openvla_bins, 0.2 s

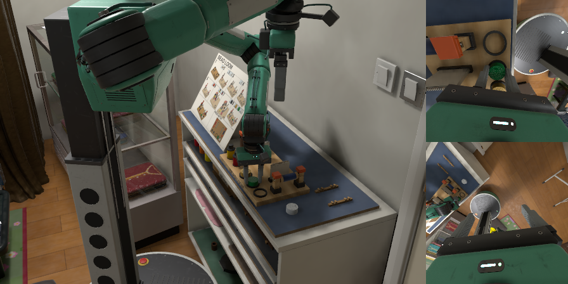R 140 -122 934, 2 87 49, -14 49 -86, 110. L 136 128 1523, 3 87 50, -99 8 -8, 36. Base. Camera 911, -2 -87 -49

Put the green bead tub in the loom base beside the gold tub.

128 128 128 128 128 128 255 128 128 128 128 128 128 119 128 128 128
